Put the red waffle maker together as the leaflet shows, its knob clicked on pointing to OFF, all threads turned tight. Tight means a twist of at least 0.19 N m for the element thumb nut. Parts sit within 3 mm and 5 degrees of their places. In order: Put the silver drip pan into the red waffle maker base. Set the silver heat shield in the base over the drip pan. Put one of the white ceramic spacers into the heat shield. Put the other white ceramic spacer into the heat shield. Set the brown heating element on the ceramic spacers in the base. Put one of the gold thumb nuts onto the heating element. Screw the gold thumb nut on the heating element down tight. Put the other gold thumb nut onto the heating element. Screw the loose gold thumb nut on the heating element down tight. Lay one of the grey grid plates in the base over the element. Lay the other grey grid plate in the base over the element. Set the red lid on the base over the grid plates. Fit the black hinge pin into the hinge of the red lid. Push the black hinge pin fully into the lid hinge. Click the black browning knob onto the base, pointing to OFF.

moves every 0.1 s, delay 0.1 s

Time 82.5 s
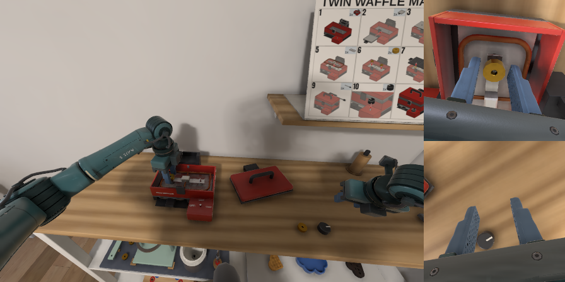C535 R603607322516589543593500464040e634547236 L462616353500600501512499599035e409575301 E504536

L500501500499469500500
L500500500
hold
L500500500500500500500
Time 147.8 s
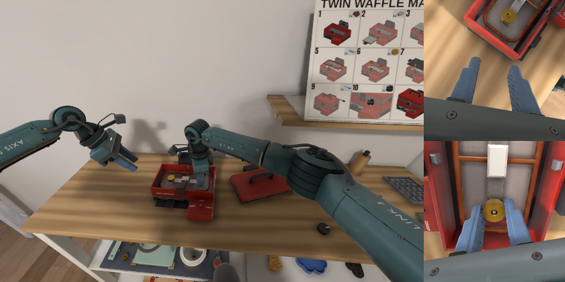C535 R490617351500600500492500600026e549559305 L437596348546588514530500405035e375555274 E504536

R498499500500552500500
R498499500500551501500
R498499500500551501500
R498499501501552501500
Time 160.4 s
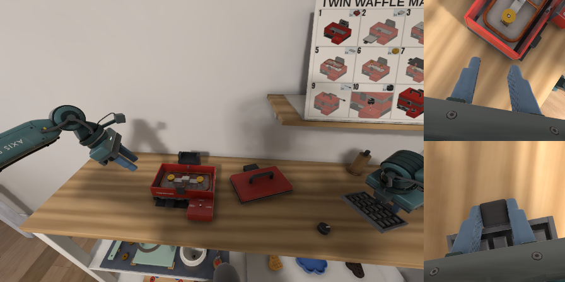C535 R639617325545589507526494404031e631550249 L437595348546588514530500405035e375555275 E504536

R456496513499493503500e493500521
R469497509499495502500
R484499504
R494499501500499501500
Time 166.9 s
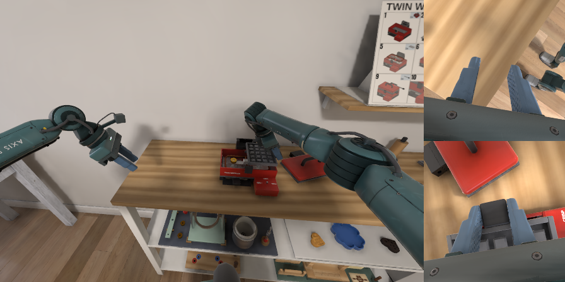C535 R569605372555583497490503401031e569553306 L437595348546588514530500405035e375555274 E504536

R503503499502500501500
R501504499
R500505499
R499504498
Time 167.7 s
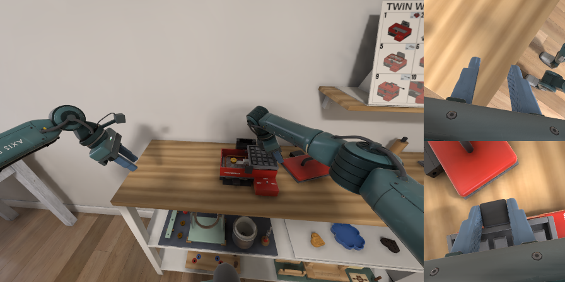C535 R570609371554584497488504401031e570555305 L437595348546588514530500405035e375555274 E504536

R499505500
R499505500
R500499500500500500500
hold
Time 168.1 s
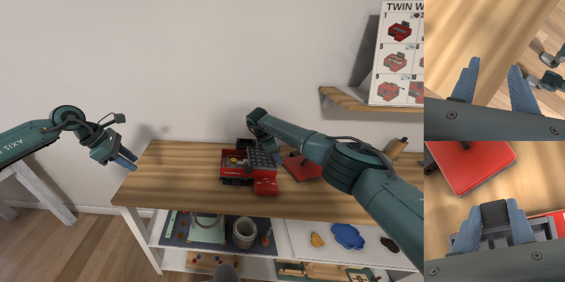C535 R570610372554584494489500401031e567555306 L437595348546588515530500405035e375555275 E504536

hold
hold
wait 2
R500497500500499500500
R500495500
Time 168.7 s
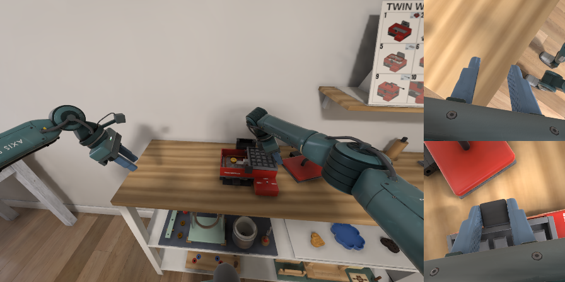C535 R570610371554584494489500401031e568555306 L437595348546588514530500405035e375555274 E504536

R499496500500499501500
hold
hold
hold
R500501498
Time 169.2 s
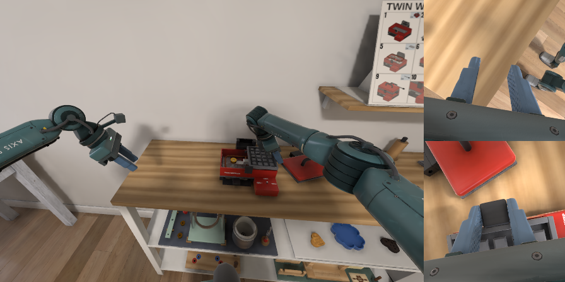C535 R570609371554584494489500401031e568555306 L437595348546588514530500405035e375555274 E504536

R499503498499499500500
R499505498
R499505499
R499505500
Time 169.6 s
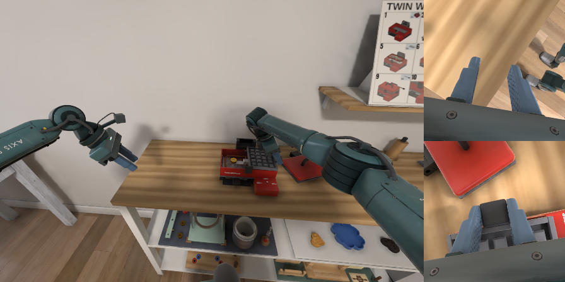C535 R570610371554584493488499401031e567555305 L437595348546588514530500405035e375555274 E504536

R500499499500499500500
R500498498
hold
hold
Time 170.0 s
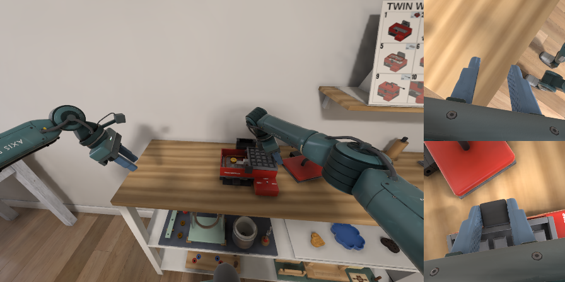C535 R570610371554584493488500401031e567555305 L437595348546588514530500405035e375555274 E504536

hold
hold
R499498499500498501500
R499496499
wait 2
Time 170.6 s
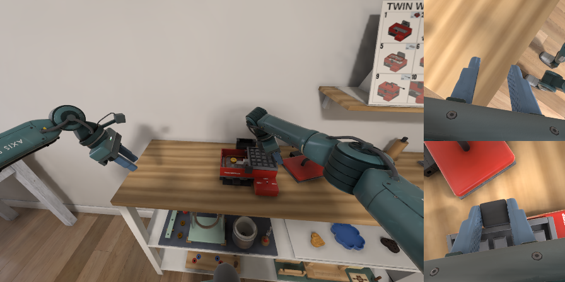C535 R570610371554584494488500401031e568555305 L437595348546588514530500405035e375555274 E504536

hold
R499499498499498501500
R498501498
R498503498499497501500
R498505499
R499498499500499500500
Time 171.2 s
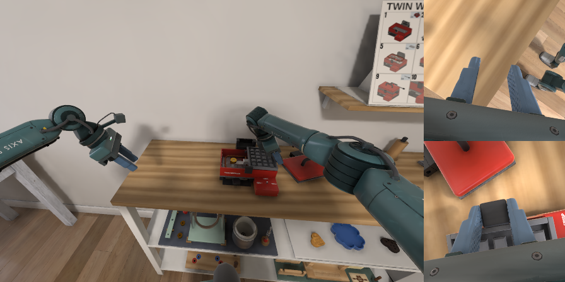C535 R570610371554584493488499401031e568555305 L437595348546588514530500405035e375555274 E504536

R499497498500499500500
hold
hold
hold
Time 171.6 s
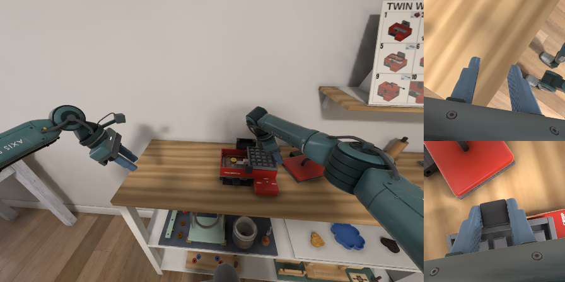C535 R570610371554584493488500401031e568555305 L437595348546588514530500405035e375555274 E504536

hold
R498498498499497501500
R498496498
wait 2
R498498498499497501500
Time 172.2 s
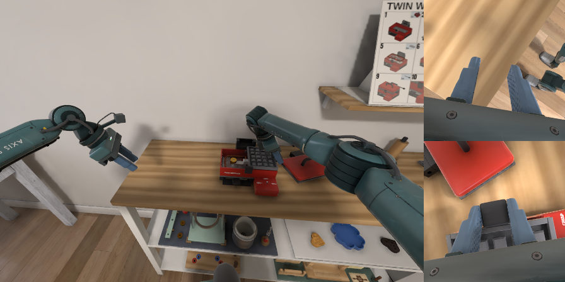C535 R570609371554584493488500401031e569555305 L437595348546588514530500405035e375555274 E504536

hold
hold
R498499500
R499499502
R499499502
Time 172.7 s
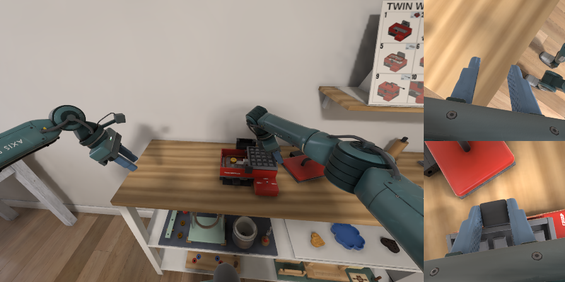C535 R570609371554584494489499401031e568554305 L437595348546588514530500405035e375555274 E504536

hold
hold
hold
R500501501
R500503501
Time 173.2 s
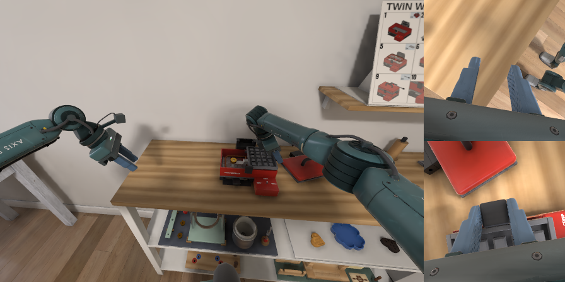C535 R570609372554584494491499400031e568554306 L437595348546588514530500405035e375555275 E504536

R500504501
R500505501
R499505500
R499505500
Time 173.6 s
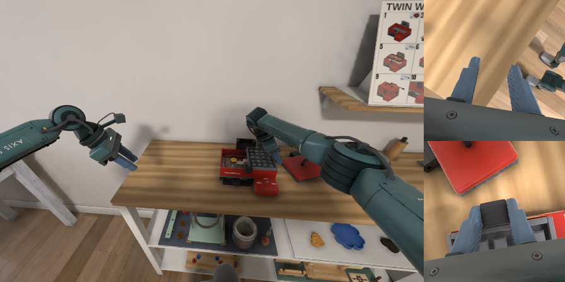C535 R570611372553585494491498400031e567555306 L437595348546588515530500405035e375555275 E504536

R500499500500500500500
hold
hold
hold
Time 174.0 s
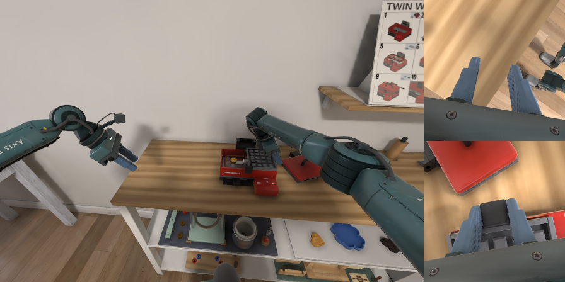C535 R570611372553585494491498400031e567555306 L437595348546588514530500405035e375555275 E504536

hold
hold
R499499500500500500521
R500500500500500499500
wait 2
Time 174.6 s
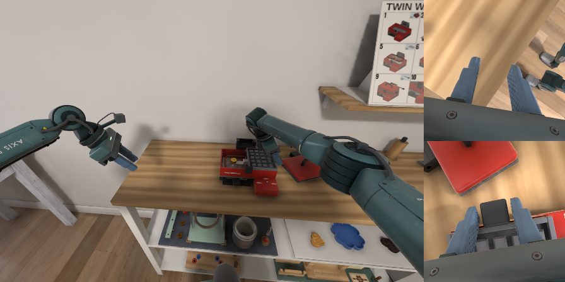C535 R570611372554584494491498400045e566555306 L437595348546588515530500405035e375555275 E504536

hold
R500491499
R499477498
R509477489500499501500
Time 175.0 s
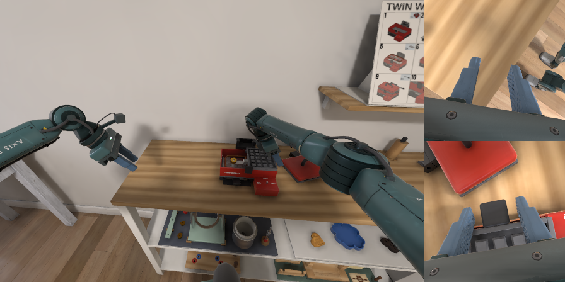C535 R570610372554584494491498400052e567555306 L437595348546588514530500405035e375555275 E504536

R525491476499497502500
R538501467499497502500
R544506463498496502500
R546508460498496503500
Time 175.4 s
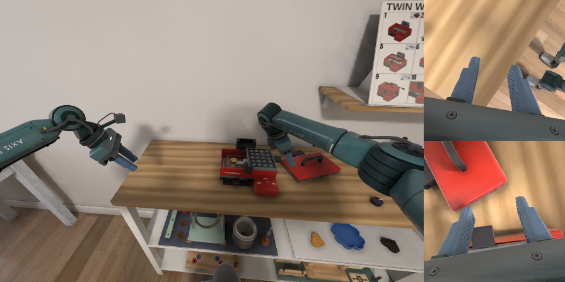C535 R579604363553585496495498400052e587553301 L437595348546588514530500405035e375555275 E504536

R547508459498496503500
R547508459498496503500
R547508460498495503500
R546508461498495503500
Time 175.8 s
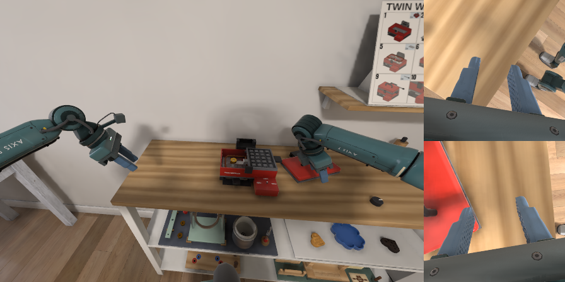C535 R599607346549587497502496400052e611554284 L437595348546588514530500405035e375555275 E504536

R546508460498496502500
R546507461499496502500
R546507461499496502500
R546507461499495503500
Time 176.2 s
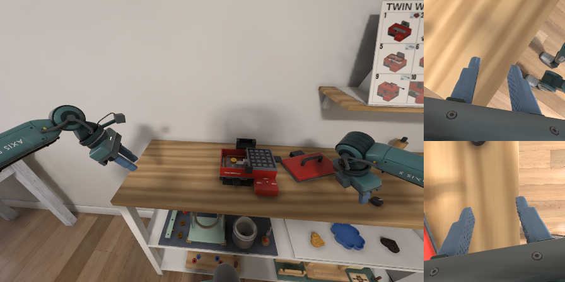C535 R619610328546589499509495401052e627552262 L437595348546588514530500405035e375555275 E504536

R546507461499495503500
R546506461499496502500
R546507461499496502500
R543507464499496502500
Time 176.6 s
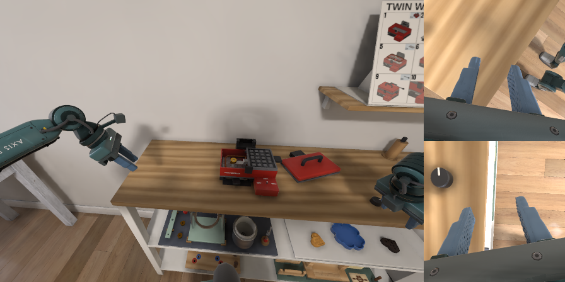C535 R640613311543590502516494402052e634547239 L437595348546588514530500405035e375555275 E504536

R535505471499496502500
R524503480
R512502490500499500500
hold
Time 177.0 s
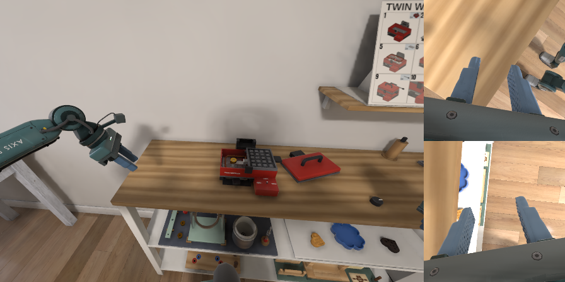C535 R655615298540591503522493403052e634542225 L437595349546588515530500405035e375555275 E504536

hold
hold
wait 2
B500498501
B500495502
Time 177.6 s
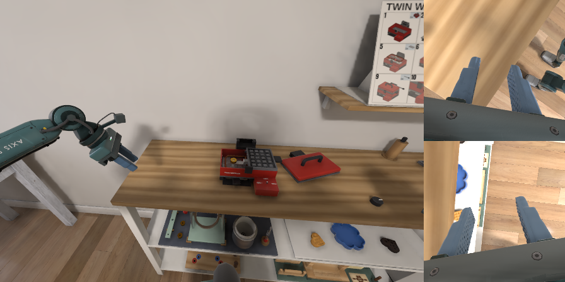C535 R656615297541591503522493403052e634542224 L437595348546588515530500405035e375555275 E504536

B501492503
B501489504
B501485505
B501482507
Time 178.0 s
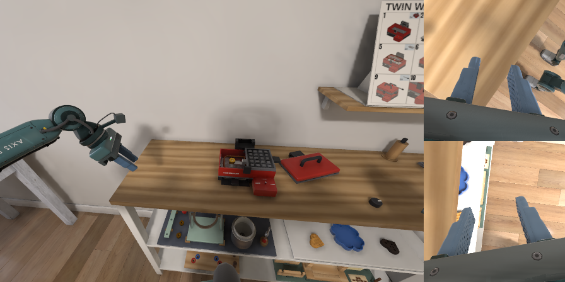C535 R656615297541591503522493403052e634542224 L437595348546588514530500405035e375555275 E504536

B502480508
B502478508
B502475509
B502473510
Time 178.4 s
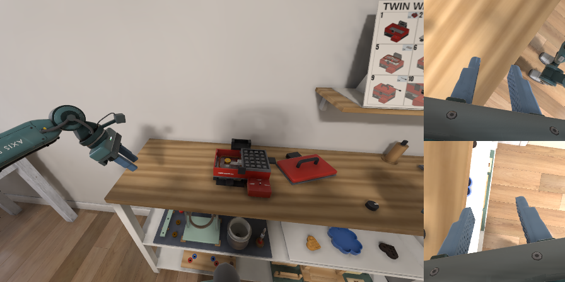C535 R656615297541591503522493403052e634542224 L437595348546588514530500405035e375555275 E504536

B502471511
R500500500 B503469512
B503467513
B503465513
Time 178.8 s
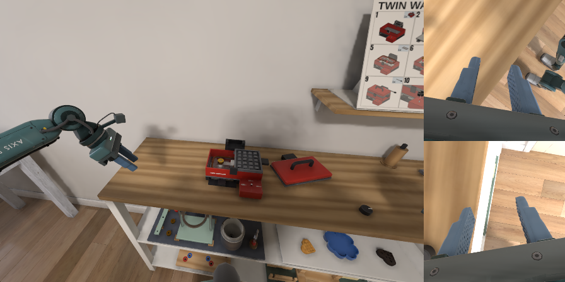C535 R656615297541591503522493403052e636542225 L437595349546588515530500405035e376555274 E504536

B503464514
B503463514
B503462514
B503462514
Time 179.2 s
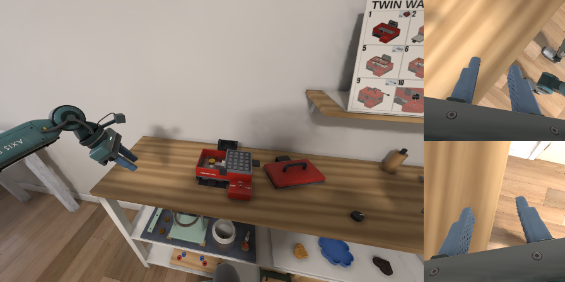C535 R656615297541591503522493403052e634542224 L437595348546588515530500405035e375555275 E504536

B504462515
B504461515
B503461515
B503462514
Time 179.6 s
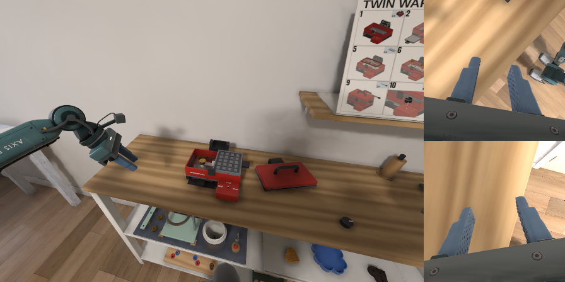C535 R656615297541591503522493403052e634542224 L437595348546588515530500405035e375555275 E504536

B503463514
B503463514
B503464514
B503466513
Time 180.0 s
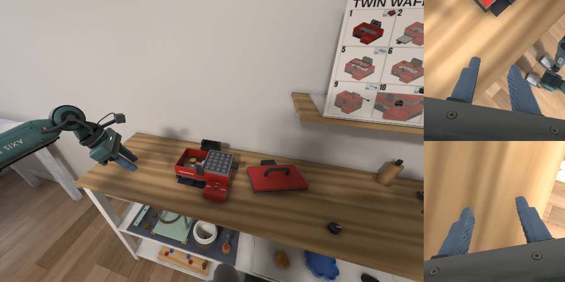C535 R656615297541591503522493403052e634542224 L437595348546588515530500405035e375555275 E504536

B503468512
B503469511
B503471511
B502474510
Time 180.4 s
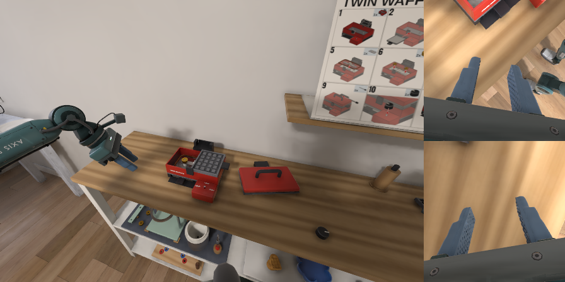C535 R656615297541591503522493403052e634542224 L437595348546588515530500405035e375555275 E504536

B502476509
B501479508
B501481507
B501484506
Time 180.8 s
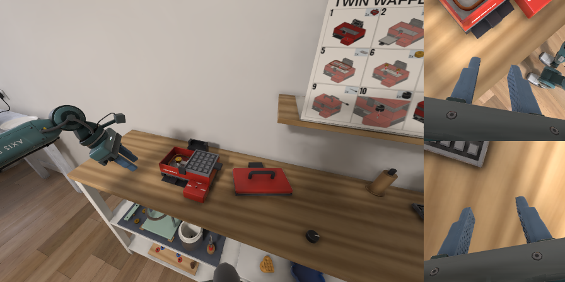C535 R656615297541591503522493403052e634542224 L437595348546588515530500405035e375555275 E504536

B501487505
B501490504
B501493503
B501496502
